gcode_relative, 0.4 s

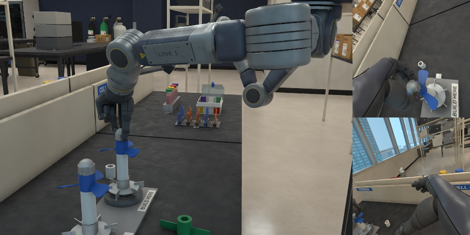R 535 -88 366, -2 85 -52, 94 19 27, 96, tips 15 -12 123, 21 106 124, 4 106 125, -13 107 122, -28 104 102. L 471 374 183, 0 0 -100, -78 63 0, 24, tips 15 -27 124, 24 -66 125, 6 -66 125, -10 -42 56, -22 -42 51. Base. Camera 15 1046 438, 40 -88 -26, -91 -42 1

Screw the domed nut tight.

T1 G91 G1 X0.3 Y0.0 Z-0.2
T2 G91 G1 X0.4 Y0.6 Z-0.2 A-0.1 B-0.2 C-42.6 S9.2
